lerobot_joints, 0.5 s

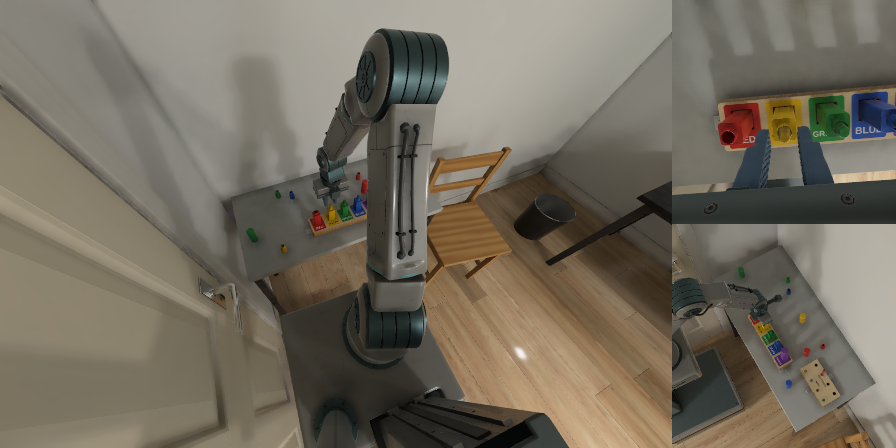R joints 18 30 16 121 -19 24 8, 514 -30 132, 12 0 -99, 7 -100 0, 24. Torso joints 595. Base. Head -19 55. Camera -8 127 775, 54 -18 -82, -32 -95 0
{"j1.pos": 17.9, "j2.pos": 30.4, "j3.pos": 16.4, "j4.pos": 120.5, "j5.pos": -18.6, "j6.pos": 24.0, "j7.pos": 8.5, "grip.pos": 22, "t1.pos": 595.3, "forward.pos": 0.0, "left.pos": 0.0, "turn_left.pos": 0.0, "pan.pos": -18.9, "tilt.pos": 55.4}

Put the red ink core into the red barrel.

{"j1.pos": 29.6, "j2.pos": 29.9, "j3.pos": 20.6, "j4.pos": 107.6, "j5.pos": -13.5, "j6.pos": 40.3, "j7.pos": -5.9, "grip.pos": 25, "t1.pos": 595.1, "forward.pos": 0.0, "left.pos": 0.0, "turn_left.pos": 0.0, "pan.pos": -18.9, "tilt.pos": 55.4}
